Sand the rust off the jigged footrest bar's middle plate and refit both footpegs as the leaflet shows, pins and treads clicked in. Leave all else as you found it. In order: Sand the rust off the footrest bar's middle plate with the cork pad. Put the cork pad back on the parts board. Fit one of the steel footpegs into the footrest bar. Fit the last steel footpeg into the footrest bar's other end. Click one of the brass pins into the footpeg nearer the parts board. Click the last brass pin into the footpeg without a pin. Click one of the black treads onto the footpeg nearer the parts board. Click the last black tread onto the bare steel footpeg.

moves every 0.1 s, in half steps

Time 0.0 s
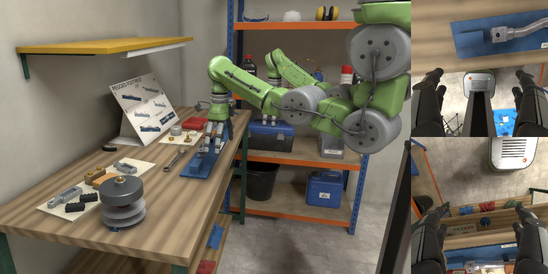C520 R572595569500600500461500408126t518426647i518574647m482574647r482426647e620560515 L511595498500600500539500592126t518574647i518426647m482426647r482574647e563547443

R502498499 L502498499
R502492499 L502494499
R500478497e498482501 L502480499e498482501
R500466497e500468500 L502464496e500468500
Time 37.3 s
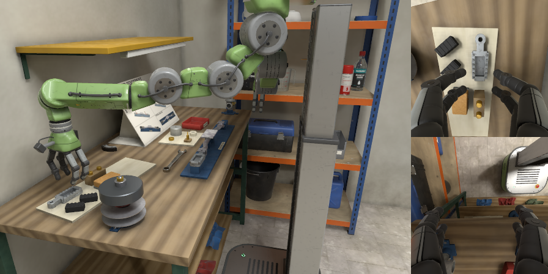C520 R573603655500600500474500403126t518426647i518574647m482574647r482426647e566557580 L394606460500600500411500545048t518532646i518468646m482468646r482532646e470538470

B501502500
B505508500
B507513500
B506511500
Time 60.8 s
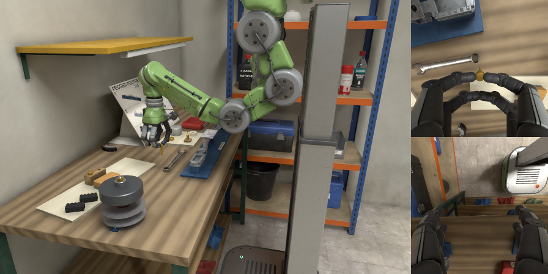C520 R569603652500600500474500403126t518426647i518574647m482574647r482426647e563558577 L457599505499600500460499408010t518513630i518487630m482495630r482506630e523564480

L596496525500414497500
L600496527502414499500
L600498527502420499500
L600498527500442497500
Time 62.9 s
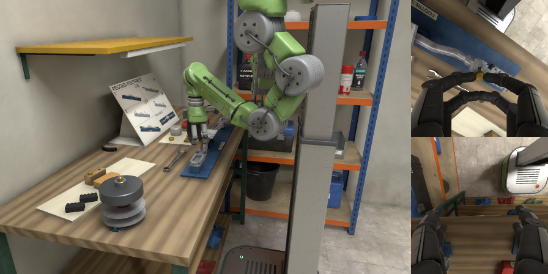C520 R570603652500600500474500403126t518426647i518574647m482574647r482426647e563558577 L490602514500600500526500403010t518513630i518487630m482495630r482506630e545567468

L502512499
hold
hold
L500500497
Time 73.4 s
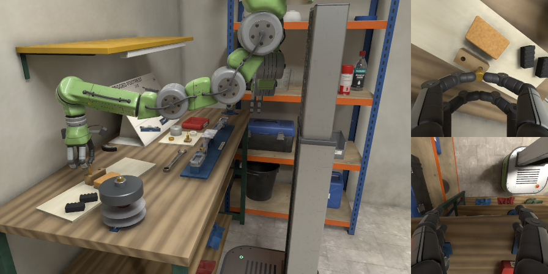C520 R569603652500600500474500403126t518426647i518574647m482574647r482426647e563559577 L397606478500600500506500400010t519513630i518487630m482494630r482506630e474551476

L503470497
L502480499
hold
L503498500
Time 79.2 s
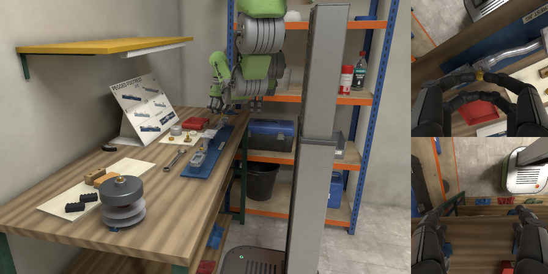C520 R570603652500600500474500403126t518426647i518574647m482574647r482426647e563559577 L516600608500600500429500429010t519513630i518487630m482494630r482506630e527556534

L500504497
L500506497
L500508497
L500508497
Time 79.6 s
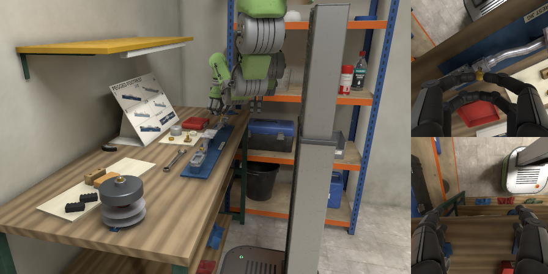C520 R570603652500600500474500403126t518426647i518574647m482574647r482426647e563559577 L515602608500600500429500429010t519513630i518487630m482494630r482506630e527557534

L502510499
L502510499
hold
L500500497
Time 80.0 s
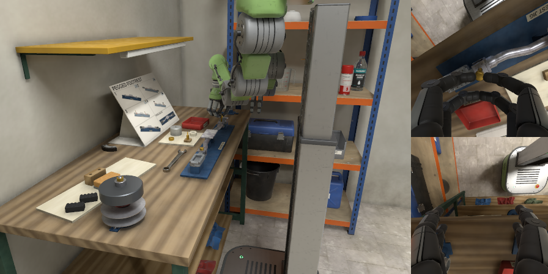C520 R570603652500600500474500403126t518426647i518574647m482574647r482426647e563559577 L515603608500600500429500429010t519513630i518487630m482494630r482506630e527558534

hold
hold
L502506496t500493497i500512493
L500512497
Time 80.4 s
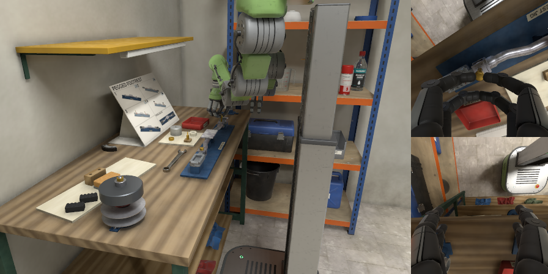C520 R570603652500600500474500403126t518426647i518574647m482574647r482426647e563559577 L515604608500600500429500429010t519513630i518487630m482494630r482506630e527558533

L500514497
L499516496
hold
L502510496
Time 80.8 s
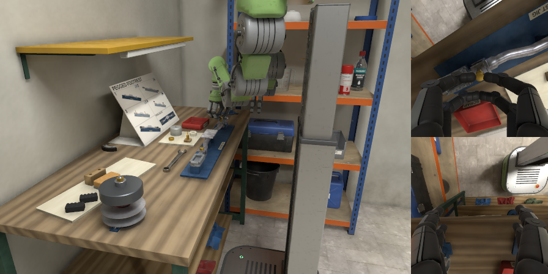C520 R570603652500600500474500403126t518426647i518574647m482574647r482426647e563559577 L515606608500600500429500429010t519513630i518487629m482494630r482506630e527559533

hold
hold
Lt500495498i500509496m500509495r500491495
L500498497t500498500i500503499m500503499r500497499
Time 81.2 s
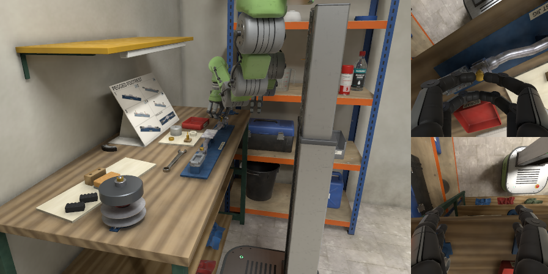C520 R570603652500600500474500403126t518426647i518574647m482574647r482426647e563559577 L515606608500600500429500429010t519513630i518487630m482494630r482506630e527559533

Lt500501500i500499500m500499500r500501500
L500498497t500501500
L502486499t500502500i500498500m500498500r500502500
L502474499t500503500i500498500m500498500r500502500
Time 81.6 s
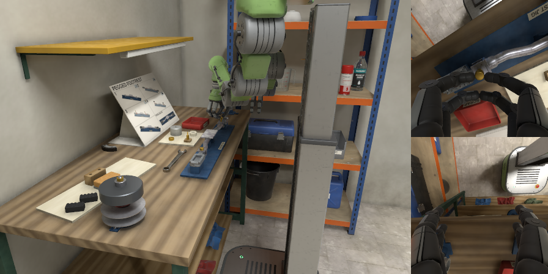C520 R570603652500600500474500403126t518426647i518574647m482574647r482426647e563559577 L515604608500600500429500429014t519515631i518485630m482492631r482508631e527558533

L502478499t500505500i500495500m500494500r500506500
Lt500502500i500497501m500491500r500508500
Li500499501r500507500
Li500502501
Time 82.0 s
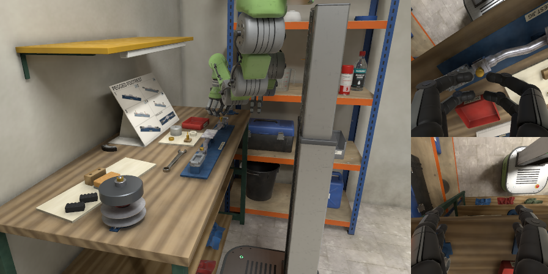C520 R570603652500600500474500403126t518426647i518574647m482574647r482426647e563559577 L515602608500600500429500429020t519518631i518482631m482484631r482515631e527557534

Lt500494500m500504500r500497500
Lt500493500i500505500r500495500
Li500505500m500505500
Lt500496500i500505500m500505500r500495500
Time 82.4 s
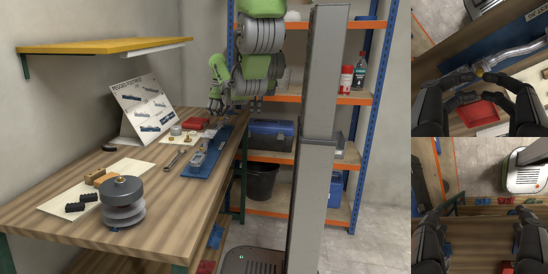C520 R570603652500600500474500403126t518426647i518574647m482574647r482426647e563559577 L515602608500600500429500429008t519511631i518486631m482489631r482511631e527557534

Lt500497500i500505500m500505500r500495500
Lt500497500i500505500m500505500r500495500
Lt500496500i500505500m500505500r500495500
Lt500496500i500505500
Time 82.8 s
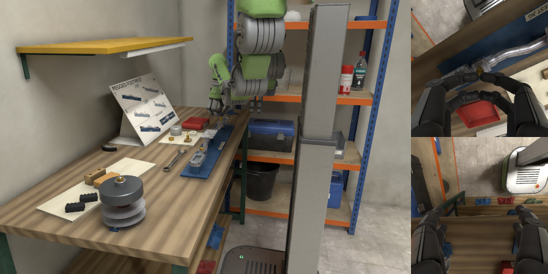C520 R570603652500600500474500403126t518426647i518574647m482574647r482426647e563559577 L515602608500600500429500429000t519507631i518492631m482493632r482507631e527557534

Lt500498498i500505497m500505497r500495497
L500506497t500489491i500518487m500519486r500481486
L500514497t500491494i500514491m500516490r500485490
L503522497t500496498i500507497m500509495r500491496
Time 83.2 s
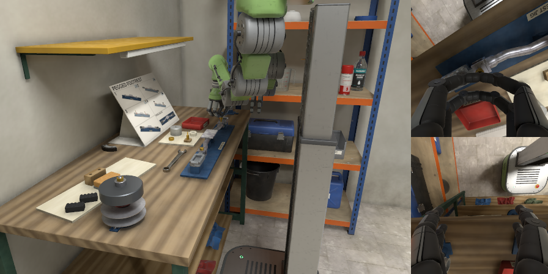C520 R570603652500600500474500403126t518426647i518574647m482574647r482426647e563559577 L515604608500600500429500429000t519505629i518495629m482495630r482505630e527558534

L502526499t499500500i500501500m500503499r500497499
L503536495t500490494i500516490m500518487r500482488
L502542493t500481486i500527477m500530471r500470472
L502548493t500475481i500533468m500536459r500464460
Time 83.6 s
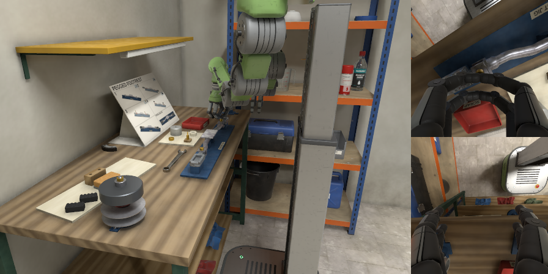C520 R570603651500600500474500403126t518426647i518574647m482574647r482426647e563559577 L515607608501600500429501429000t518505627i518495627m482495630r482505630e527558534

L500544497498500501500m500536460r500465461
L500536497
hold
Lm500535461
hold
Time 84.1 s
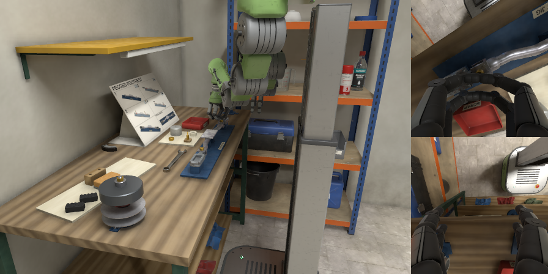C520 R570603651500600500474500403126t518426647i518574647m482574647r482426647e563559577 L515608608501600500429501429000t518505627i518495627m482495630r482505630e527559534

hold
L500516497t500479485i500531474m500533466r500468467
L500498497t500493495i500515490m500517485r500484485
L499484493t500511504i500492501m500492498r500508498
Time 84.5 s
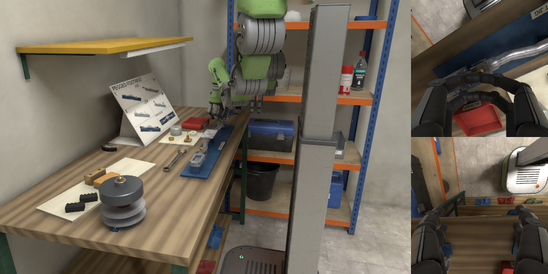C520 R570603652500600500474500403126t518426647i518574647m482574647r482426647e563559577 L515607608501600499429500429000t518505628i518495628m482495630r482505629e527559534

L497470484t500518504i500483503m500482501r500518501
L485466449t500516503m500483502
L474474412501498502500
L466488391500494500500i500495501
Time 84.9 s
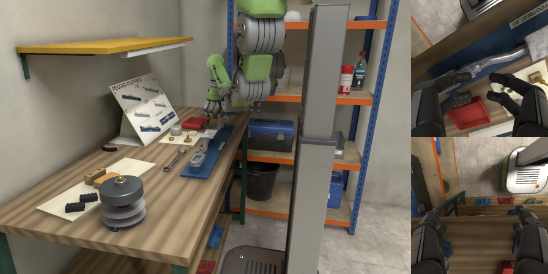C520 R570603652500600500474500403126t518426647i518574647m482574647r482426647e563559577 L511601597500600501430500429027t518522631i518479631m482479631r482522631e527562526

L465496390497490500500
L464500391494486500500
L463502394494482500500
L462502392494480500500
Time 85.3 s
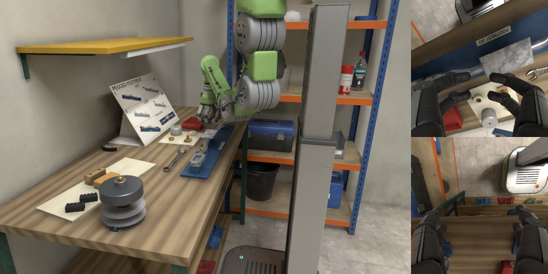C520 R569603652500600500474500403126t518426647i518574647m482574647r482426647e563559577 L504601575500600499438500422029t518523631i518478631m482478631r482523631e526566509

L461502391494478500500
L455500391494478500500
L452502393494478500500
L446504396496478501500
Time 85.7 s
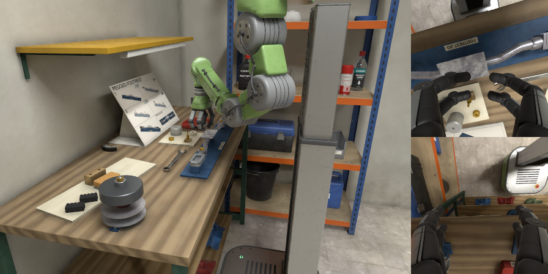C520 R570603652500600500474500403126t518426647i518574647m482574647r482426647e563559577 L494601553501600497451498413029t518523631i518478631m482478631r482523631e528565493

L443504398496476501500
L439506402494476500500
L436506405494478500500
L431506406496478501500
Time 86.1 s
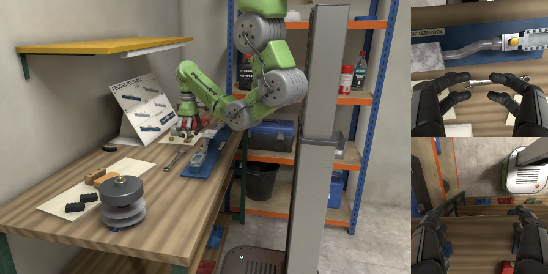C520 R570603652500600500474500403126t518426647i518574647m482574647r482426647e563559577 L481602534502600495465497406029t518523631i518478631m482478631r482523631e530564484

L427506407494478502500
L426508408494478502500
L425508411494478502500
L425506411496478501500
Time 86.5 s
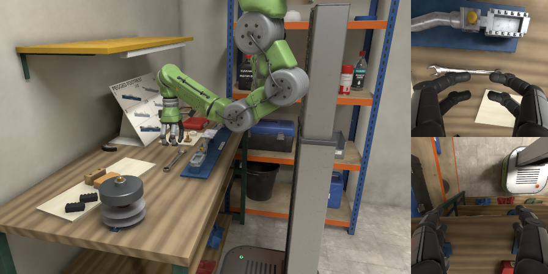C520 R570603652500600500474500403126t518426647i518574647m482574647r482426647e563559577 L466604516502600493480494402029t518523631i518478631m482478631r482523631e528564481

L423506411496478501500
L424506410496478501500
L424506410494478502500
L425506411494478502500
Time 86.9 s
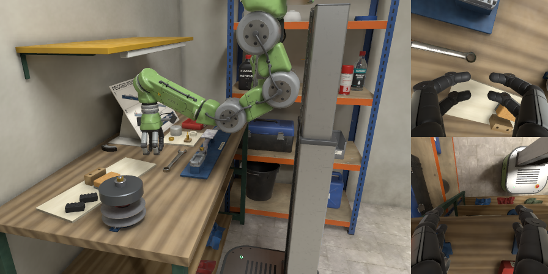C520 R569603652500600500474500403126t518426647i518574647m482574647r482426647e563559577 L451605498504600491496491400029t518523631i518478631m482478631r482523631e520564481

L424506413495478504500
L425506411495478504500
L425506411494478502500
L425504411494478502500
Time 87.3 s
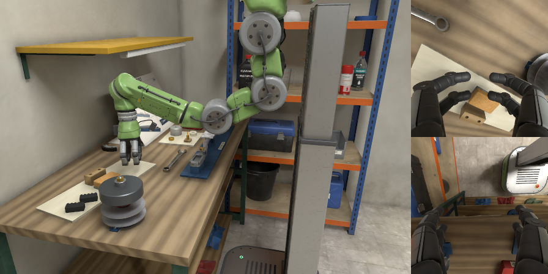C520 R569603652500600500474500403126t518426647i518574647m482574647r482426647e563559577 L435606480504599489511488401029t518523631i518478631m482478631r482523631e508564479

L424504410495478504500
L424504410495480504500
L425504411495482504500
L427504413497486503500
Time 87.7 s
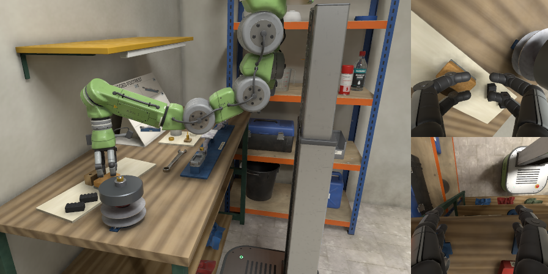C520 R569603652500600500474500403126t518426647i518574647m482574647r482426647e563559577 L420607463505599487525486404029t518523631i518478631m482478631r482523631e494563474

L431504417498490504500
L446502435
L465502456
L483500478
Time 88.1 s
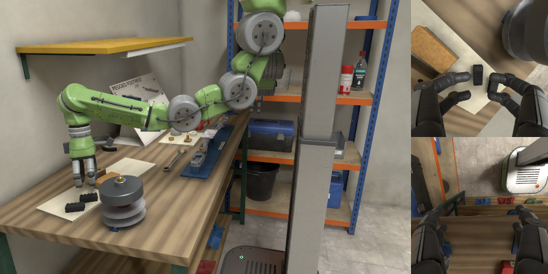C520 R569603651500600500474500403126t518426647i518574647m482574647r482426647e563559577 L409609451504599487528486405029t518523631i518478631m482478631r482523631e483559469

Le497452497
hold
hold
Le501454502
Le501454502
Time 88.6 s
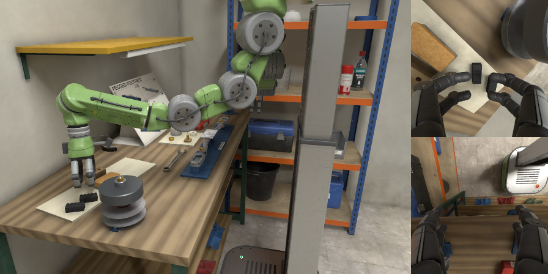C520 R569603652500600500474500403126t518426647i518574647m482574647r482426647e563559577 L409608451504599487528486405029t518523631i518478631m482478631r482523631e483558468

L501500502
Le501454502
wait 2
L503510500
L503524500
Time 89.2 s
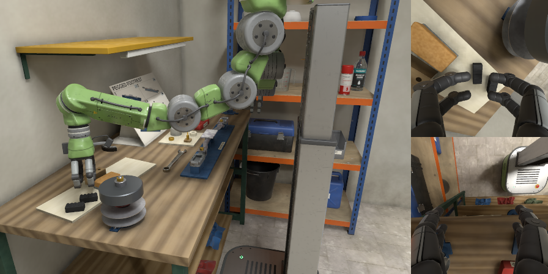C520 R569603652500600500474500403126t518426647i518574647m482574647r482426647e563559577 L409609451504599487528486405029t518523631i518478631m482478631r482523631e483559468

L503538500
L500544500
L503540500
L503526500
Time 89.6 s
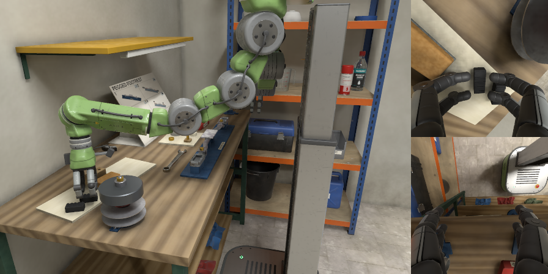C520 R569603651500600500474500403126t518426647i518574647m482574647r482426647e563559577 L409618451504599487528486405029t518523631i518478631m482478631r482523631e483562468

L502510499
hold
hold
hold
Lt500494500i500505500m500505500r500495500
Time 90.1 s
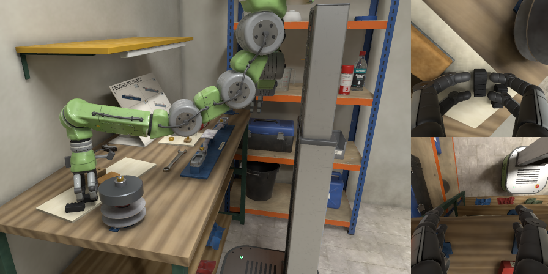C520 R569603652500600500474500403126t518426647i518574647m482574647r482426647e563559577 L409619451504599487528486405028t518523631i518478631m482478631r482522631e483562468

hold
Lt500495500i500505500m500505500r500495500
Lt500497500i500505500m500505500r500495500
Lt500501500i500502500m500505500r500495500
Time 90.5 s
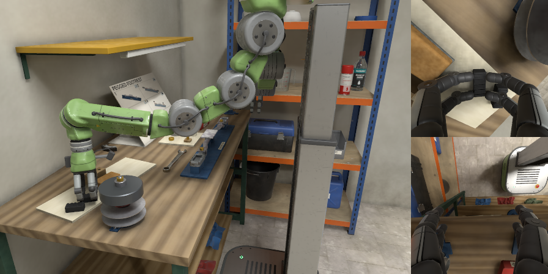C520 R569603652500600500474500403126t518426647i518574647m482574647r482426647e563559577 L409619451504599487528486405018t518517631i518483631m482483631r482517631e483562468

Lt500502499i500501499m500501499r500499499
Lt500498498i500506497m500505497r500494497
Lr500494496
Lt500498499
